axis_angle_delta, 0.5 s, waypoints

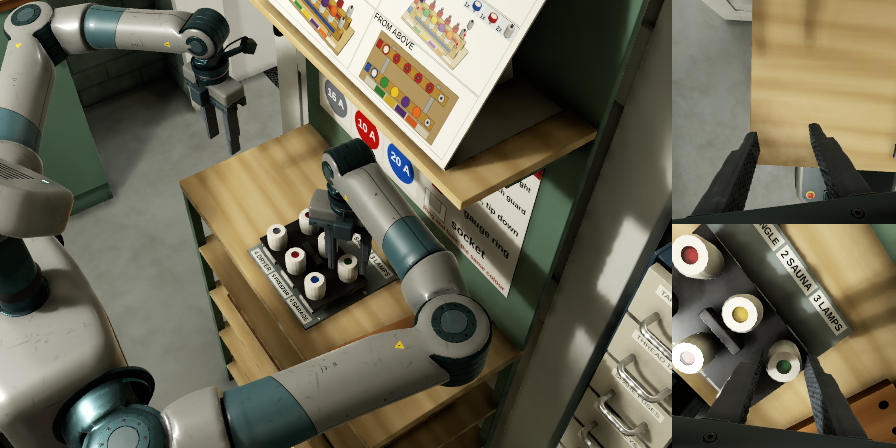R 565 -20 71, 0 0 -100, 65 -76 0, 47. L 528 355 116, 0 0 -100, 16 -99 0, 56. Base. Camera 54 -696 1202, 37 52 -77, 81 -59 -1

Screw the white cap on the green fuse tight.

right position: 0.0 0.0 0.0; rotation: -0.01 0.01 -1.00 11.5; gripper: 0.0
base: 0.0 0.0 0.0
